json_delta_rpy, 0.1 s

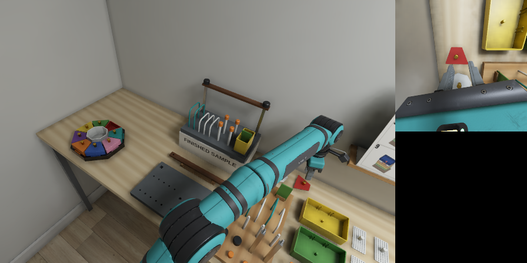R 717 -711 102, -4 -16 -99, -98 22 0, 33. Base. Camera 150 -287 764, 73 5 -68, 13 -99 7

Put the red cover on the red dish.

{"arm": {"position": {"x": 0.4, "y": -0.4, "z": -0.6}}}
